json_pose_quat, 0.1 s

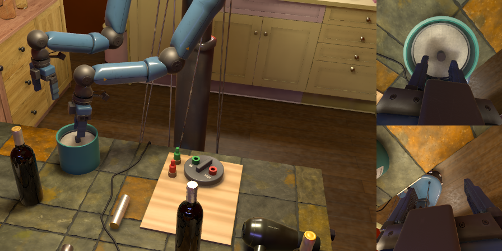R 465 -326 186, 0 0 -100, 0 -100 0, 94. L 535 -71 152, 15 -9 -98, -53 -85 0, 42. Base. Camera 1361 919 1072, -69 -43 -58, -56 82 5
{"right": {"position": [0.465, -0.326, 0.186], "rotation": [0.000, -1.000, 0.001, 0.000], "gripper": 0.094}, "left": {"position": [0.535, -0.071, 0.152], "rotation": [0.025, 0.958, -0.274, 0.083], "gripper": 0.042}, "base": [0.000, 0.000, 0.000]}

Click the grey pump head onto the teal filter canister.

{"left": {"position": [0.516, -0.036, 0.162], "rotation": [0.025, 0.963, -0.259, 0.074]}}
